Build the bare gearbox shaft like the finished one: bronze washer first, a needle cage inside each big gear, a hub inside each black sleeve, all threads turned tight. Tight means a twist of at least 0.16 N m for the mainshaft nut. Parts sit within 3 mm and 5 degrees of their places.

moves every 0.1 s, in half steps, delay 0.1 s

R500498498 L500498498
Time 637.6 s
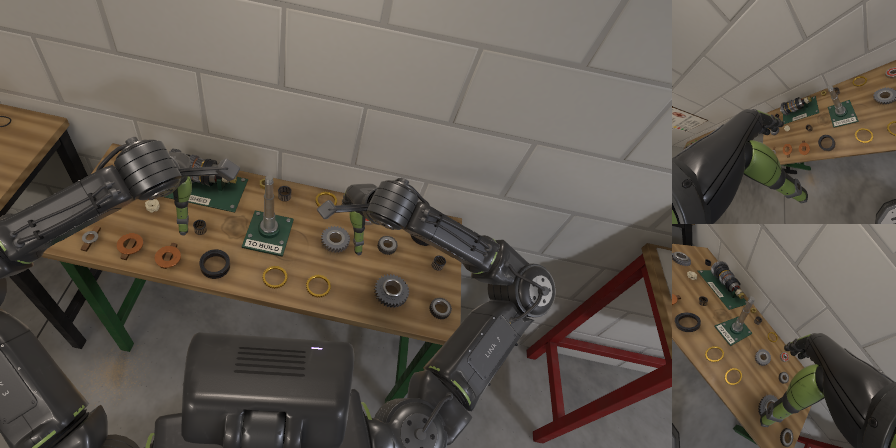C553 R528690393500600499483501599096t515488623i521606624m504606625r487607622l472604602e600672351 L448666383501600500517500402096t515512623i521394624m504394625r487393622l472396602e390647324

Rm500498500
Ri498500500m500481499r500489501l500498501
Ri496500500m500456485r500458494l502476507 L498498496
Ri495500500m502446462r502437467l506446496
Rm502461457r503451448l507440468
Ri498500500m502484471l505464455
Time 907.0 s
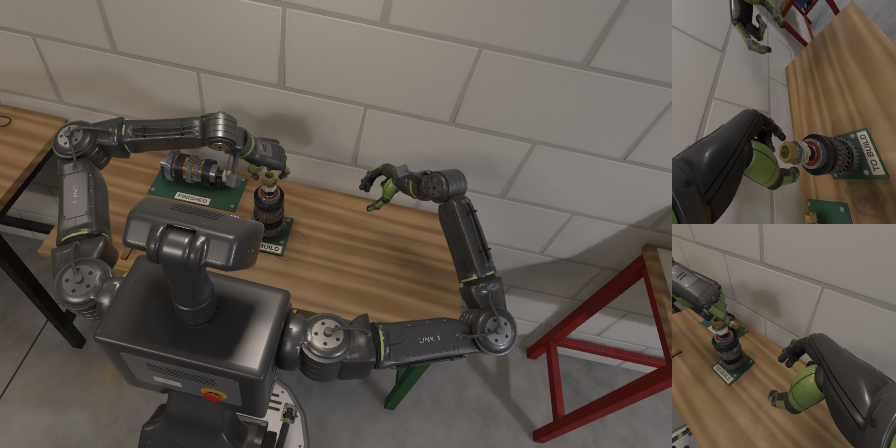C553 R541710430449586493484499599045t515517624i524577625m506577626r490541566l479539560e593700344 L480718449495596529402500482030t514484625i515422625m506457571r490459562l479461557e385686429

L498498498496500499500r500500502
L498498500487500499500r500500502
L496496503479500496500r500500502l501500501
L497496505473500496500r500501501e502506502
L495498505471500496500
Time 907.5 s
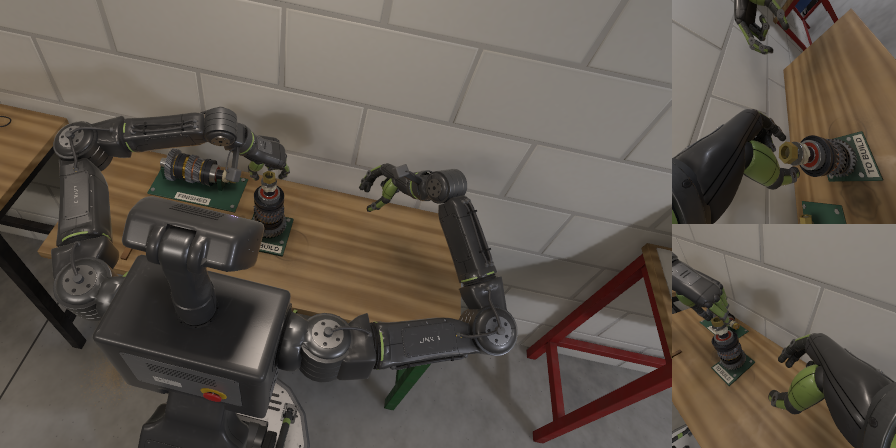C553 R541710430449586493484499599045t515517624i524577625m506577626r490541566l479539560e593700344 L480718450496598521402500482029t515484625i515423625m506457574r490459565l479461559e385687429

L497498505473500496500
L496498503479500496500
L495498497487500497500
L483498477
L467498462498500500500
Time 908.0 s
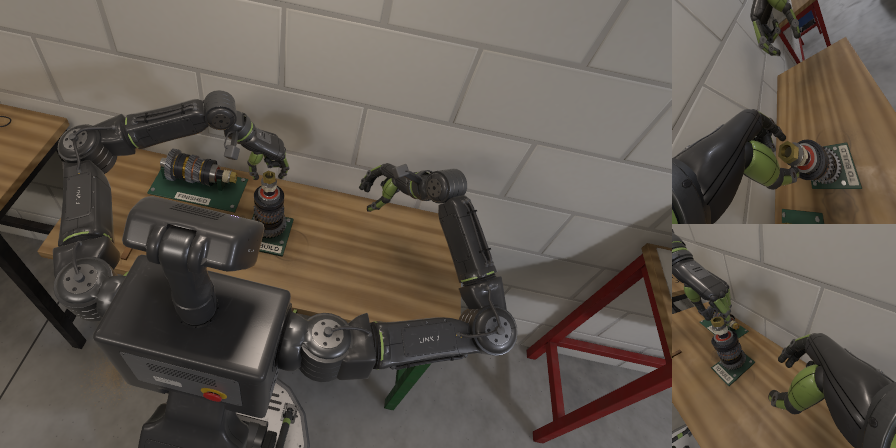C553 R541710430449586493484499599045t515517624i524577625m506577626r490541566l479539560e593700344 L480718450499600500402499482029t515484625i515423625m506457574r490460566l479461559e386690430

L455496471
L451498490
L454500514i500504500
L464500532i499506500
L483500546i498505499
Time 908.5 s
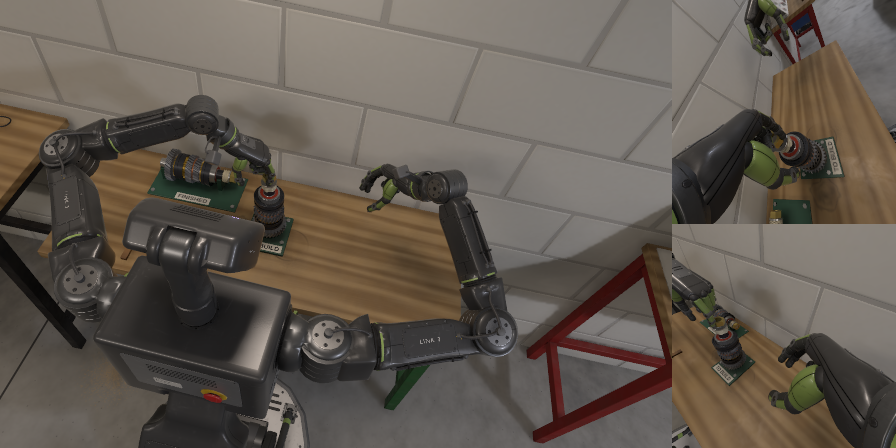C553 R541710430449586493484499599045t515517624i524577625m506577626r490541566l479539560e593700344 L470718444499600498401499484031t515484625i517420626m506457574r490460566l479461559e377691427

L504500550
L527502533i498495500e531494512
L541502512i497493501e537488513
L542500487i498491501
L532498467i499491501
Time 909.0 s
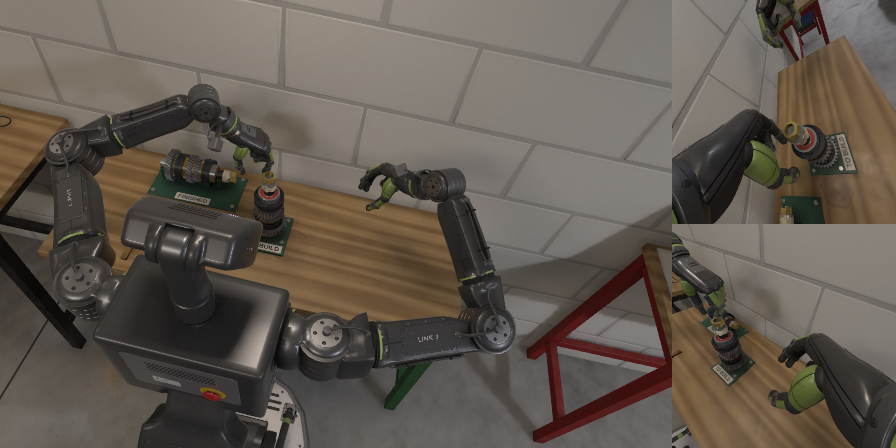C553 R541711431449586493484499599045t515517624i524577625m506577626r490541566l479539560e593700344 L471718454500600498402499482026t515484625i515430624m506457574r490460566l479461559e381691428

L513498454i500495500
L491498455i501500500
L469498470i502503500
L458498486i502506500
L457500511i501509500
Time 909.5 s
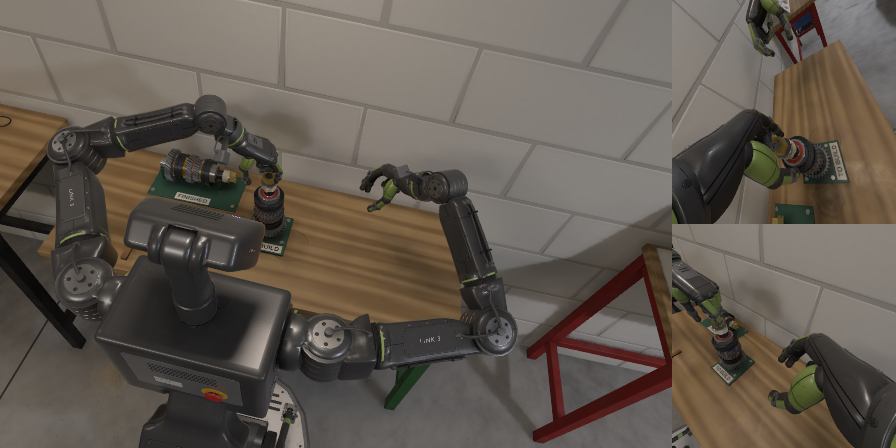C553 R542710430449586493484499599045t515517624i524577625m506577626r490541566l479539560e594700344 L475718445499600499402499482033t515484625i513415625m506457574r490460566l479461559e380690428

L464500532i500512500
L481500547i499511499
L503500553i496505499
L528504535i497498500
L542502514i497494500
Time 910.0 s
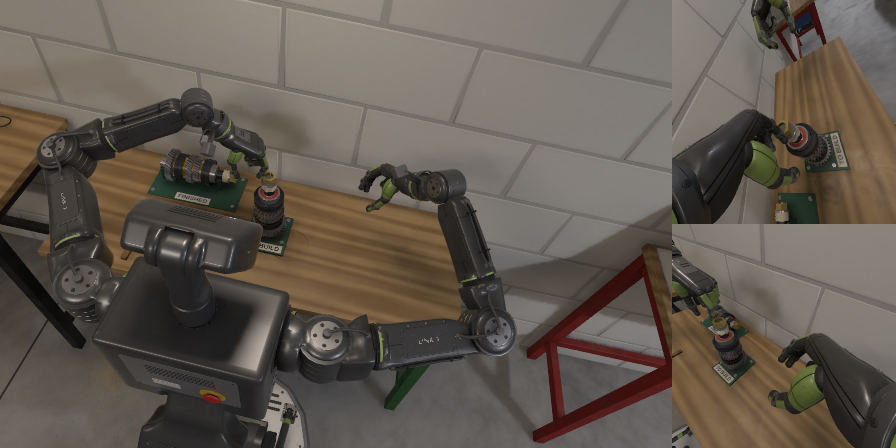C553 R541710430450586493484499599045t515517624i524577625m506577626r490541566l479539560e593700344 L468718451500600498401499483025t515484625i517431624m506457574r490460566l479461559e377692427

L540502487i498491501e531490510
L532500467i499490501e517488505
L514498452i500493501
L492498453
L469498470i502504500
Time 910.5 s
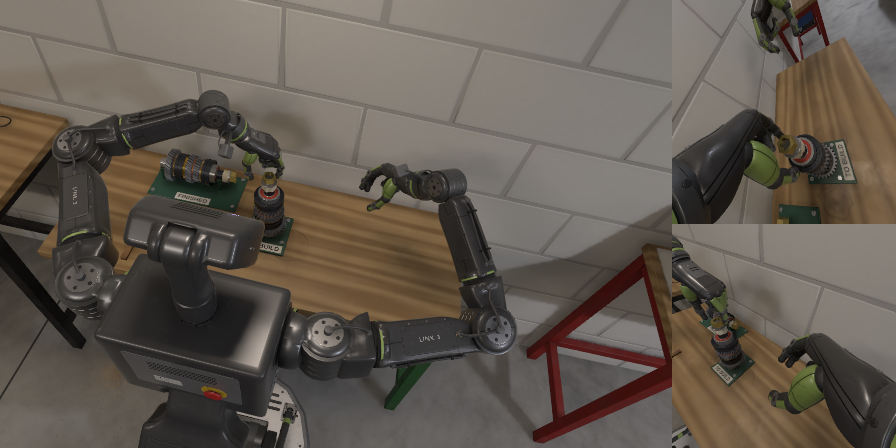C553 R541711431449586493484499599045t515517624i524577625m506577626r490541566l479539560e593700344 L477718449499600498402499482032t515484625i513418625m506457574r490460566l479461559e383690429

L457500489i502506500
L457500511i501509500
L464500532i499511500
L483500546i498509499
L504500550i497502499
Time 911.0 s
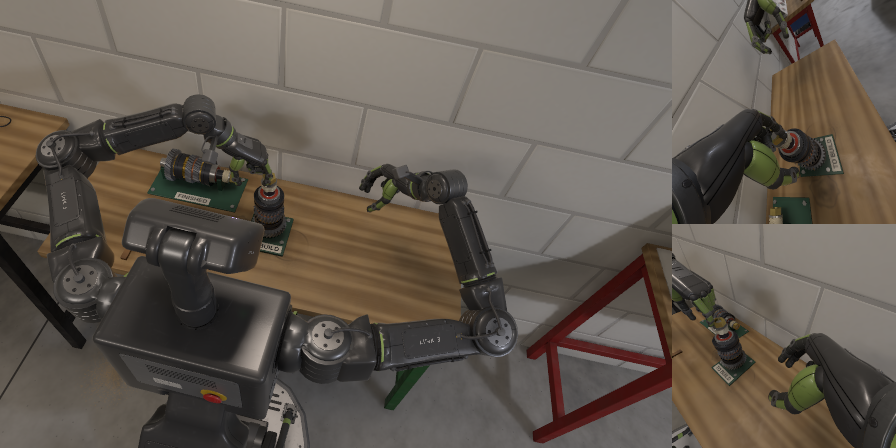C553 R541710430449586493484499599045t515517624i524577625m506577626r490541566l479539560e593700344 L469718446499600498401499484028t515484625i518425626m506457574r490460566l479461559e376692426

L529502533i498497500
L542502514i498494501
L540502487i498492501
L535500470i499491501e522488506
L531498471i500494500
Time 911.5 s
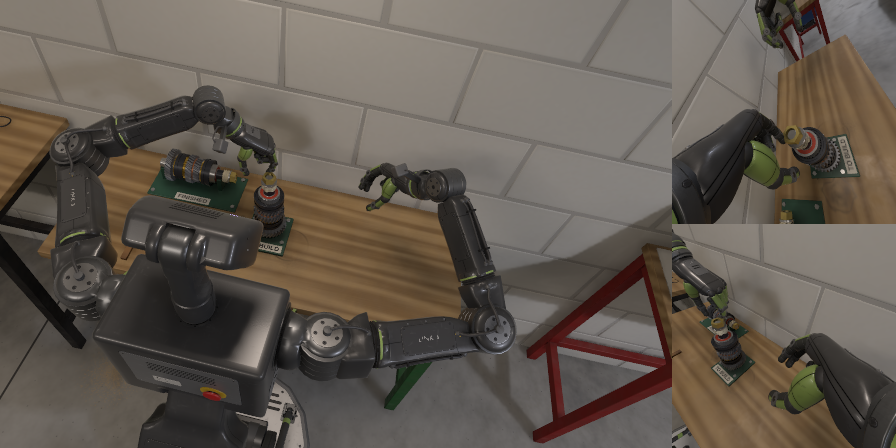C553 R541711431449586493484499599045t515517624i524577625m506577626r490541566l479539560e593700344 L474719453499600498402499482027t515484625i514426625m506457574r490460566l479461559e382691429

L526496486i501499500
Li501501500
L502500502i501502500
hold
hold
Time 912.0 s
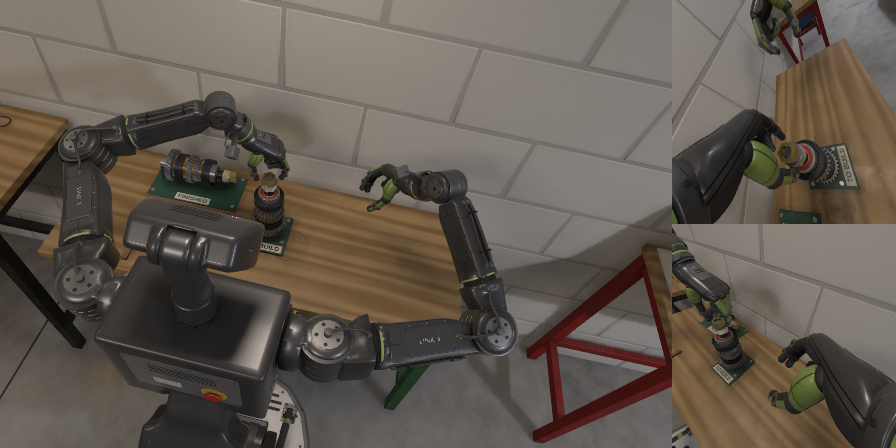C553 R541710430449586493484499599045t515517624i524577625m506577626r490541566l479539560e593700344 L480718450499600499402499482030t515484625i514421625m506457574r490460566l479461559e386690430

hold
hold
L498498498
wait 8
L483498477
L465498460
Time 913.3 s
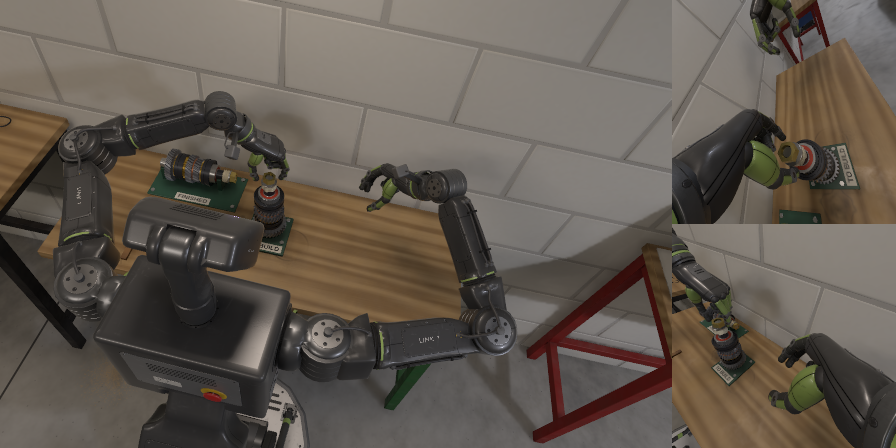C553 R541710430449586493484499599045t515517624i524577625m506577626r490541566l479539560e593700344 L480719450499600498402499482030t515484625i515422625m506457574r490460566l479461559e386690430

L455496469
L450498488
L453498512i500506500
L464498532i499508500
L484500548i498506500
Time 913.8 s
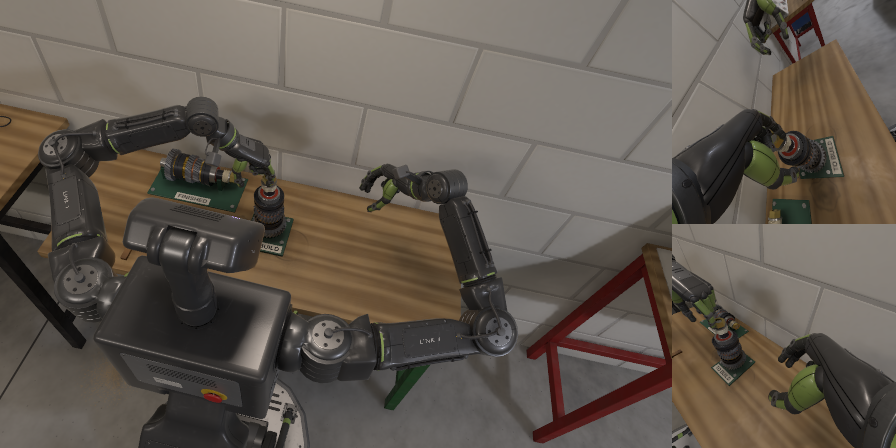C553 R541710430449586493484499599045t515517624i524577625m506577626r490541566l479539560e593700344 L470719444499600499401499483031t515484625i517419626m506457574r490460566l479461559e377691427

L506502550
L529502531i498496500
L541502510i498494500e533490511
L540500487i498492500
L532498467i499491500
